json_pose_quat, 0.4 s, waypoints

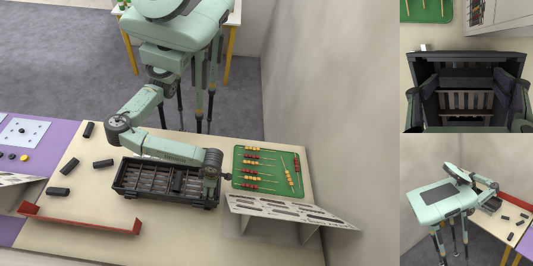R 546 382 90, 0 0 -100, 96 28 0, 101. Base. Camera 864 457 985, -52 -21 -83, -40 92 2
{"arm": {"position": [0.546, 0.382, 0.090], "rotation": [0.001, 0.602, 0.799, 0.001], "gripper": 0.101}, "base": [0.000, 0.000, 0.000]}

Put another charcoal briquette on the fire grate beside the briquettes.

{"arm": {"position": [0.550, 0.352, 0.146], "rotation": [0.002, 0.627, 0.779, 0.002]}}
